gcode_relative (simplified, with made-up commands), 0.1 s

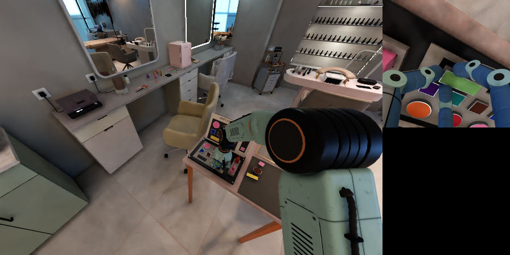R 458 202 39, -1 2 -100, 30 95 1, 17, tips 0 -13 144, 17 9 145, -16 8 145. Base. Camera 50 235 689, 69 22 -69, 31 -95 0

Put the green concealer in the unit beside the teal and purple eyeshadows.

G91 G1 X0.0 Y0.0 Z0.0 A0.0 B0.0 C0.0 S2.5
M100 (thumb) 0.0 -1.0 1.0
